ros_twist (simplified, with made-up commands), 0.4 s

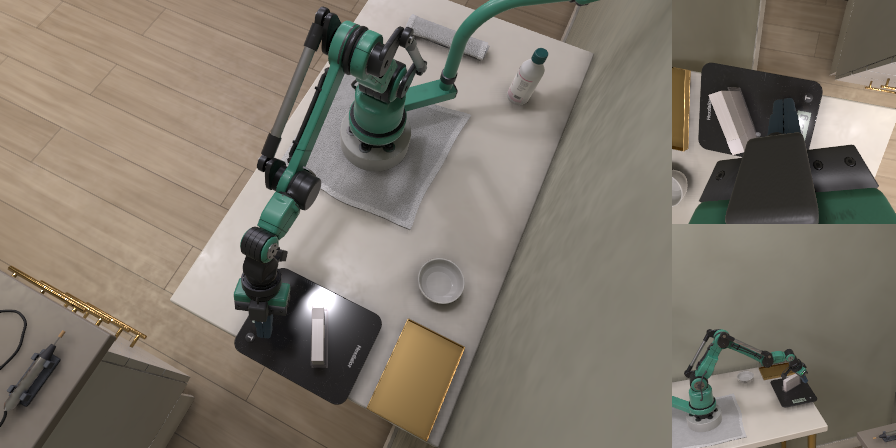R 332 -309 100, 43 -20 -88, -42 -91 0, 0. Camera 498 -239 864, -37 11 -92, 30 95 0

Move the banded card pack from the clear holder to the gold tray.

twist: {linear: {x: 0.047, y: 0.161, z: 0.007}, angular: {x: 0.00, y: 0.02, z: 0.26}}
gripper: {position: 0.051}
